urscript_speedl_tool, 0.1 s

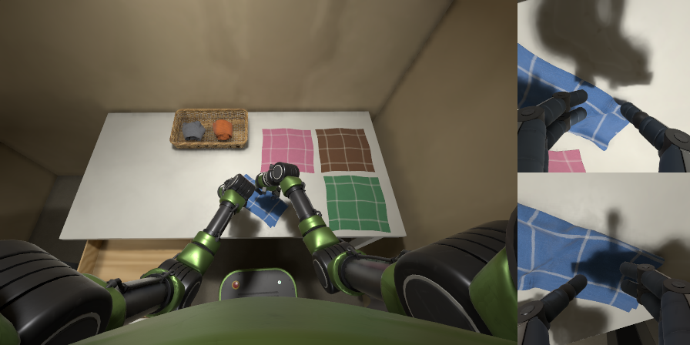R 36 937 390, 5 100 0, 97 -5 -23, 38, tips 0 -28 146, 12 27 147, -12 27 147. L -97 937 355, 14 99 9, -96 11 25, 38, tips 0 28 145, 12 -27 146, -12 -27 146. Base. Head -3 62. Camera 1814, 0 88 47, 100 0 0

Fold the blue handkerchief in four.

speedl(in_tool([0.054, -0.026, 0.014, 0.11, -0.13, 0.63]), a=5) # right
rq_move(172) # right
set_thumb([0.000, 0.000, 0.000]) # right
set_index([0.000, 0.000, 0.000]) # right
set_middle([0.000, 0.000, 0.000]) # right
speedl(in_tool([-0.049, -0.083, 0.030, -0.09, 0.05, 0.60]), a=5) # left
rq_move(172) # left
set_thumb([0.000, 0.000, 0.000]) # left
set_index([0.000, 0.000, 0.000]) # left
set_middle([0.000, 0.000, 0.000]) # left
set_base([0.000, 0.000, 0.00])
set_head([0.00, 0.00])
